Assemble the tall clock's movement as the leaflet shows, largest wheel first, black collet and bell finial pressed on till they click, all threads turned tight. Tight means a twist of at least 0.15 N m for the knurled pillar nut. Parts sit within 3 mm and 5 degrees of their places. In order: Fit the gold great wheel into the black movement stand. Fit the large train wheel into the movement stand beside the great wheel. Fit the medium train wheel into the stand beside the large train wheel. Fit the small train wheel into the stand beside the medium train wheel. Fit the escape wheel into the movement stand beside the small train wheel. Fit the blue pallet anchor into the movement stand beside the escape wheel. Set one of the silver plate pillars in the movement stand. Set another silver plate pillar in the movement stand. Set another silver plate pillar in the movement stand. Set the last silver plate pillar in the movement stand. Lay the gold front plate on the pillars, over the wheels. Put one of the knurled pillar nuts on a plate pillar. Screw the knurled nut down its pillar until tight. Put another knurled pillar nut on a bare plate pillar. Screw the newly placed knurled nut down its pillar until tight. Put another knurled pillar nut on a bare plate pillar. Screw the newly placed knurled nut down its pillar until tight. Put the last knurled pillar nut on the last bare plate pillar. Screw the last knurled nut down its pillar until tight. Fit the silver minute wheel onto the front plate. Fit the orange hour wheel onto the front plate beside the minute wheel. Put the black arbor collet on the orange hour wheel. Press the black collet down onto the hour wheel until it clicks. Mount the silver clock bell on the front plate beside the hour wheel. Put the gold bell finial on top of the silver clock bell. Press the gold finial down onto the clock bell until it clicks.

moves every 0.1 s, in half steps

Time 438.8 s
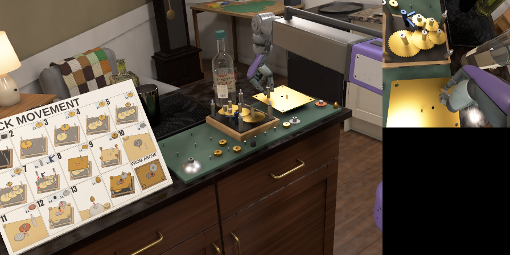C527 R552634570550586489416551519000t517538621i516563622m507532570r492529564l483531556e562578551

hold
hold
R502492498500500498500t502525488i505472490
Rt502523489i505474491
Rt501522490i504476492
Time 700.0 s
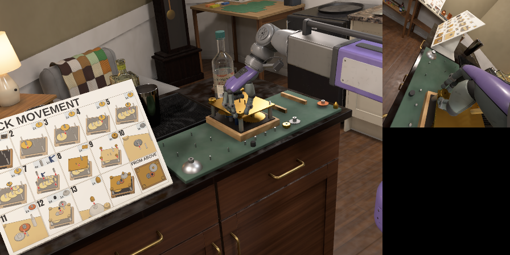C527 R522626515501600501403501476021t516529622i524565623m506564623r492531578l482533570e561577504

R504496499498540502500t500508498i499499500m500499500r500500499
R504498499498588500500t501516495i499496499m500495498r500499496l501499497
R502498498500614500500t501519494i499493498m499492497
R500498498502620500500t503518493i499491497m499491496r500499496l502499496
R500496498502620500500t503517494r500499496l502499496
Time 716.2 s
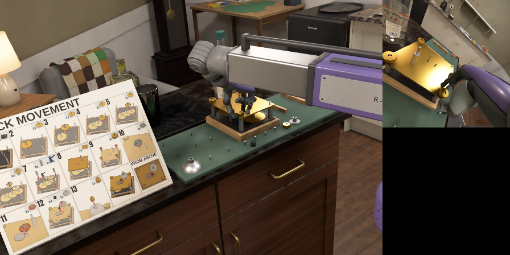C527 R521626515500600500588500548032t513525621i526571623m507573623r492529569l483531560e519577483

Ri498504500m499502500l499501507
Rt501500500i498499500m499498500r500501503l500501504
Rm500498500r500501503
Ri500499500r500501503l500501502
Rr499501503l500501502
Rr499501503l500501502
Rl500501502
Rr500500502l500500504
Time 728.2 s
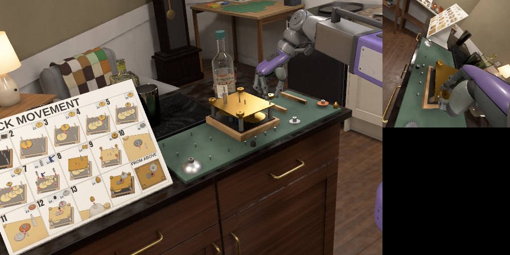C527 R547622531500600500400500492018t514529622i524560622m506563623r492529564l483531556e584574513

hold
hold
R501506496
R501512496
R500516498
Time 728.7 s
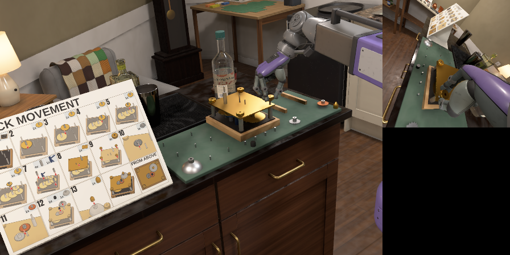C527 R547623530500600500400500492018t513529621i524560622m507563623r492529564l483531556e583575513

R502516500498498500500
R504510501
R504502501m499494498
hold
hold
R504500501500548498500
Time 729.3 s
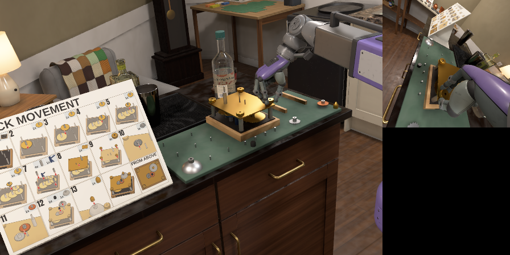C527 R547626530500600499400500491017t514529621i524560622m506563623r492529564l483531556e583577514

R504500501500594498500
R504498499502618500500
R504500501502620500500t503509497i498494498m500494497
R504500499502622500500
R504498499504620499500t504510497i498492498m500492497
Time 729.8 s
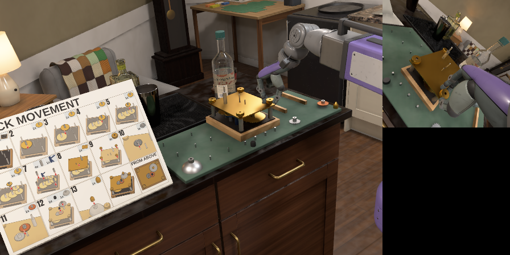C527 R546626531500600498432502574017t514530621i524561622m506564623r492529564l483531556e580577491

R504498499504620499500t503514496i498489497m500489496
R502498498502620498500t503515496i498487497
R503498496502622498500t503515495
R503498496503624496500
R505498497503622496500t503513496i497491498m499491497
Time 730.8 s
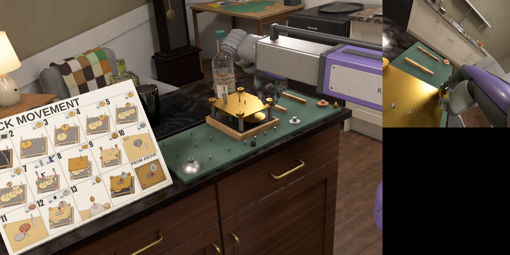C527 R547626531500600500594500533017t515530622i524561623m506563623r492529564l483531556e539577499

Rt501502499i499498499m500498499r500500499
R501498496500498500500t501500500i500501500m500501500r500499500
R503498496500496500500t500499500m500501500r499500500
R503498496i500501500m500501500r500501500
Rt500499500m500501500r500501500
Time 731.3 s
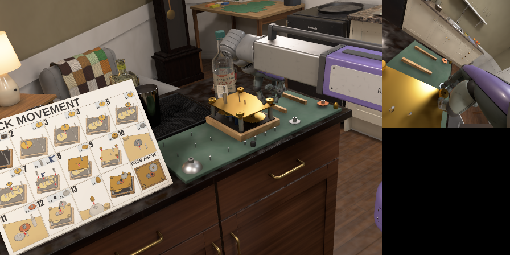C527 R547626531501600500595500532021t515529622i525564623m506565623r492529565l483531556e538577499

Rt500497500i500502500m500503500r500500499
Rt500495500i499506500m500505500r500500503l500500502
Rt500497501i499507500r499501505l499500508
Ri499504500r499501506l499500507
Rr499500503l499501509
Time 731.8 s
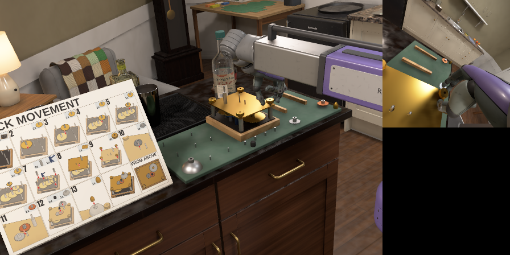C527 R547626531500600500595500532031t515525622i524571623m506570623r492530570l482530562e538577499

R500498498i500499500r500501503
R500498498500476500500r500501503l500502505
R500498500500432500500r500501503l501501502
R504498499500396502500r500501503l501501502
R505496497500380502500l501501502
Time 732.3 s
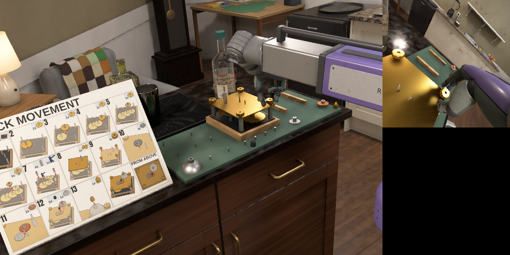C527 R546626531500600499575500566030t515525623i524570623m506570623r492531576l482532569e545577491

R505496497500380500500r500500502
R502498498502380500500
R502498498502380502500l500500501
R502496498501380504500
R504496499499382504500
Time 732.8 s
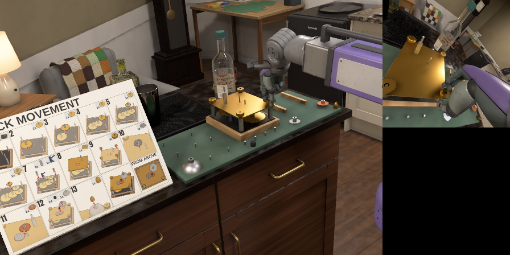C527 R546626530502600499481502598030t515525623i524570623m506570623r492531578l482532570e569577484

R504496501499380504500
R504496501501380504500t500505500i500495500m500496500
R502496500501380504500t500507500i500494500m500494500
R502498500499380504500i500494500m500494500
R502498502497380504500t500504498m500498499
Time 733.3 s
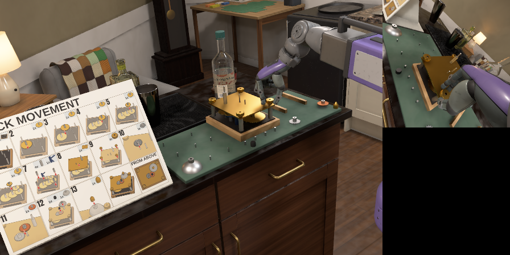C527 R546626530502600500406501534021t516529623i524565623m506565623r492531578l482532570e583577501

R504496503497404504500t500511496i499495499m500496498r500499497l501500498
R502496502498446502500t500518493i499492498m500493497r500499496l502499496
R502496500498508502500t500520493i499492498m500492497r500499496
R500498500500568500500t499520493i499491498m500492497r500499496l502499496
R500496498500604500500i498492498r500499496l501499496
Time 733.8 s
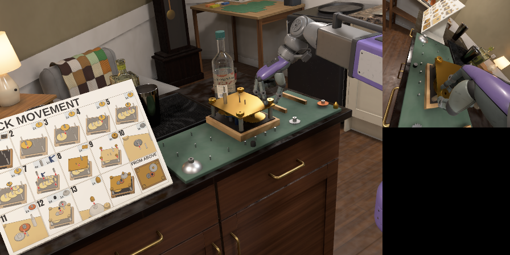C527 R547626530501600499401501512017t517531622i524561623m506563622r492530574l483531566e584577508

R500496498502618500500r500499496l501499496
R502498500502620500500t501518493i499493498r500499496l501500496
R502496500502622498500t501516494i499494498r500499496l501500497
R502496500502620498500r500499496l501500497
R502496500504620499500t501516494i498492498m499490496r500499496l500500498
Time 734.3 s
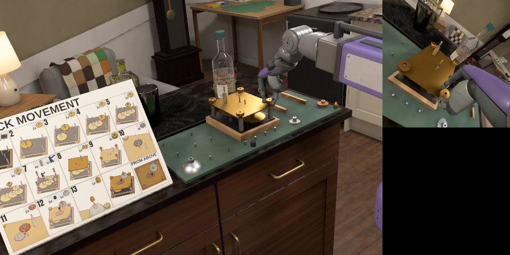C527 R546626530500600498458502591017t516532622i524562622m506565623r492528568l484530560e574577486

R502498498504622499500t501518493r500500496
R502496498502622498500l500501499
R502496498502620498500i499491498m500489496r499500497l500501499
R504496499501620496500r499500497
R504496499501620496500
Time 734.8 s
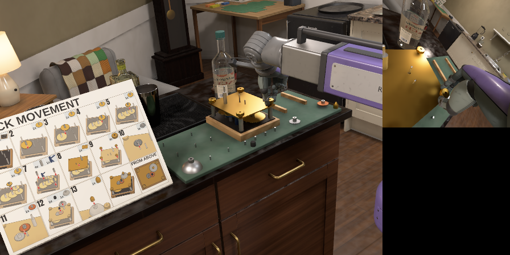C527 R546626531499600500558501582016t517532622i524563623m506565623r492528564l483531557e551577487

R502496498498620498500
R503496496498596498500t500516494m500490496
R503496496498552498500t500514495r500501499
Rt500507498i499496499m500495498r500500499
R503496496500498500500t500501500i500501500m499500500r500499500
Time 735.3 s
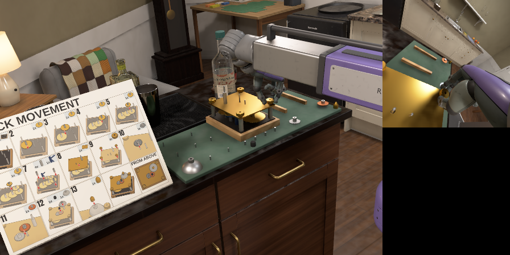C527 R546626531501600500595499530017t517532622i525563623m507565623r492529564l483531557e538577500

Rt499500500m499501500r500499500
Rt499500500
Rt499499500i499500500m500501500
Rr500501499
Rt500495499i500504500m500505500r500501500l500500501
Rt499495500i500506500r499501505l499501504
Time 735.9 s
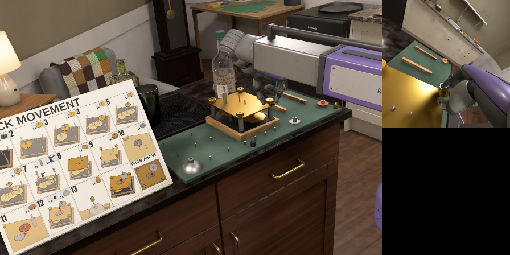C527 R546626531501600500595499532023t517529622i524566623m506568623r492528565l483531557e538577499

Rm500502500l500500508
R502498498500498500500t499498500i499502500r499503507l500500510
R502498498500466500500i499499500r500502507l500500506
R502498498500422502500t499500500r500502506l500502504
R504498499500392502500l500501502
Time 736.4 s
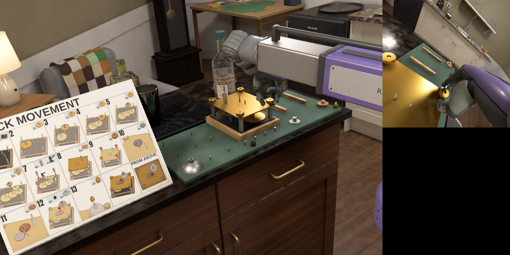C527 R546626531500600499585500553030t516525622i524570623m506570623r491531575l482532567e542577494

R504498499500380500500l500501502
R502498498500380500500r500500501l500500503
R503496496502380502500
R502496498502380502500
R504496499501380504500
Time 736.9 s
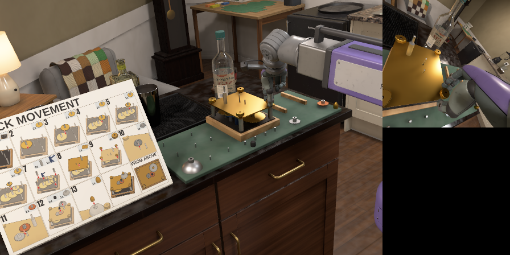C527 R546626530502600499497502600030t515525622i524570623m506570623r491531578l482532570e565577483

R504496501501382504500
R504496501501380504500t500501500i500497500m500499500
R502496500499380504500t500504500i500494500m500495500
R502498500499380504500t500505500i500493500m500495500
R504498501499380504500t500505500m500495500
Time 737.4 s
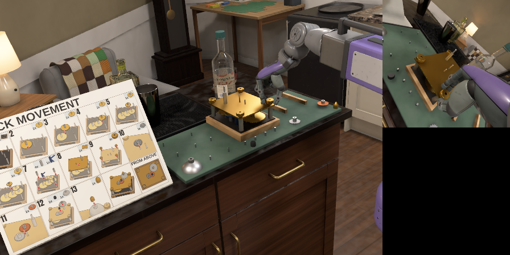C527 R546626530502600500413502549022t515528622i524565623m506566623r491531578l482532570e582577497

R504496501499380504500t499500500i500498500m500499500
R502496502498412502500t500506498i500497499m500497498r500500499l501500500
R502496502498460502500t501513495i499493498m500494497r500499496l501499497
R502498500498522502500t502520493i498490498m500491497l502499496
R502498498500576500500t501519493r500499496
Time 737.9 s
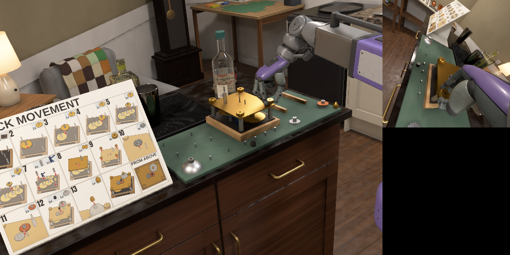C527 R547626531501600500400501499017t516530622i524562623m506562622r491531575l482531567e583577512

R500496498500608500500r500499496l502500496
R500496498502618500500m500493497r500499496l501500496
R502498498502622500500r500499496l501499496
R502498498502620500500t502517494i499492498r500499496l501499496
R502498498502622498500r500499496l501500496
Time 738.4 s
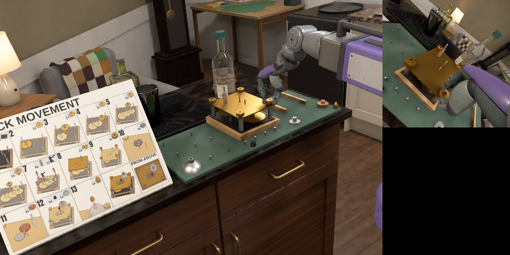C527 R546626531500600498444501583017t514530621i523561623m506563622r492529570l484530561e578578489

R502496498502620498500t503516495r500499496
R502496498502622498500r500500496
R502498498502620498500t503515495r500500496l500501499
R503498496503622496500t503514495
R501496496501622496500i499493498m499493497r500500497
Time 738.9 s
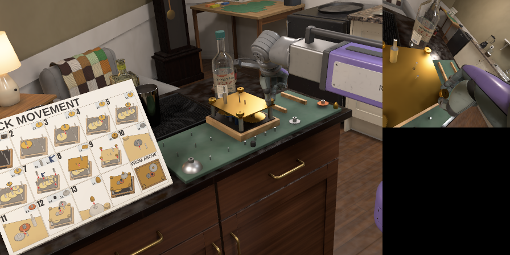C527 R547626531499600500543501590017t515531622i524562623m506563622r492529566l483531557e555578485

R501496496500622498500t502513495r500500497
R500498498498620498500i498492498
R501496496498588498500t502514496i498491498m500492497
R501496496498542498500t502513496
R503496496498510498500t501506498i499496499m500496499r500500499
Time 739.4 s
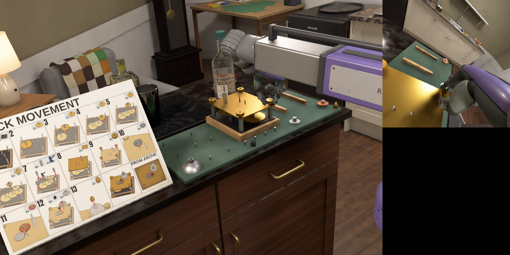C527 R547626531500600501595500531017t516531622i524562623m506564622r492529564l483531556e538577499

Rt500499500i501500500m499500500r500500501l501500500
R501498496498498500500i500501500m500501500r500500501l501500500
Rt500499500r500500499l499500500
Ri499500500m500501500r500500499l499500500
Rt500498500i500501500m500502500
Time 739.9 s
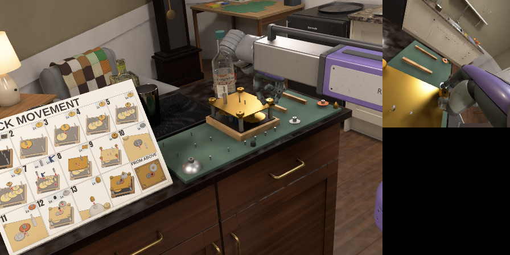C527 R546626531500600500595500532021t516529622i524565623m506566623r492528565l483531556e538577499

R502498498t500496500i500504500m500504500l501500500
Rt500497500
Rm500501500
R502498498500496500500t500499500i499503500r500500503l499501504
R502498498500462500500m501500500r500499506l499500506
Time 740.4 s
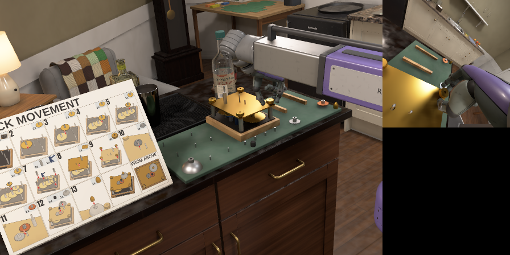C527 R546626531500600500594500535028t516526622i524570623m506569623r492528567l483532558e538577499

R502498498500418500500r499502509l500500510
R504496499500390502500i500500499m500501500r499502508l500501507
R504496499500382502500m500501500r499501504l500500506
R504496499502380502500t499499500r500501503l500500505
R503498496502380502500r500501502l500500504
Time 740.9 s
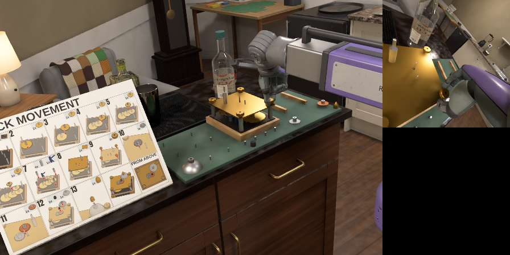C527 R546626531501600498526501597030t515525622i524570622m506570623r492530577l482531569e556577485

R502496498502380502500
R502496498502380502500r500501501
R504496501502380502500l500501501
R504496501499382504500i500502500m500499500
R504496501499380504500t500504500i500499500m500496500
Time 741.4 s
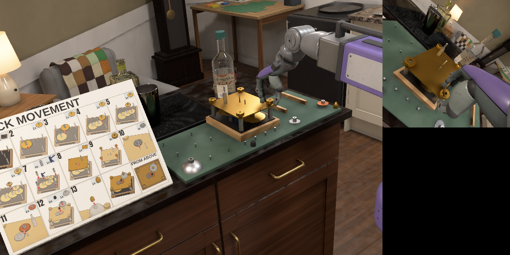C527 R546626530502600499431502572030t515525622i524571622m506569623r492532579l482532570e578577489

R504496501499380504500i500495500m500495500
R502498500499378504500t500504500i500492500m500495500
R502498502497384504500t500504500i500495500m500496500
R502496502497416504500t500499500
R502496500t500501500i500501501m500499500
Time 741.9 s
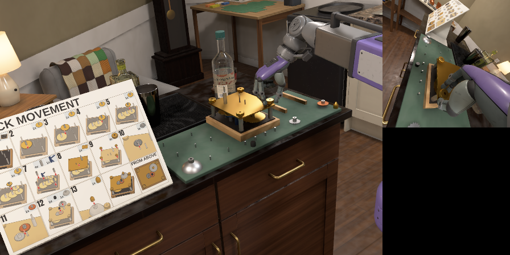C527 R546626531501600500400501493022t515527622i524564623m506563623r492532579l482532570e583577512

R502498498498528502500t500509497i499498499m500496498r500499497l501500499
R502498498500582500500t501517495i499494499m499493497r500499496l501499496
R503498496500612500500t502520493i499493498m499491496r500499496l502499496
R501496496502620500500t503518494r500499496l502499496
R500496498502622500500t503518494i499492498m500490496r500499496l501499496
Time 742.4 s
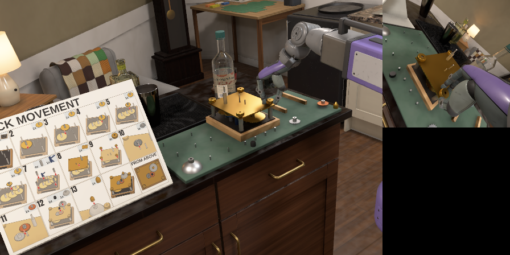C527 R547626531501600499423502563017t514531621i523563622m506563622r492530574l483531565e582578496

R500496498502620500500r500499496l501499496
R500496498502620498500t504517494r500499496l501499496
R498496498504620499500m500489496r500499496l501500496
R498496498504622499500r500499496
R498496498502622498500r500499496l500500498
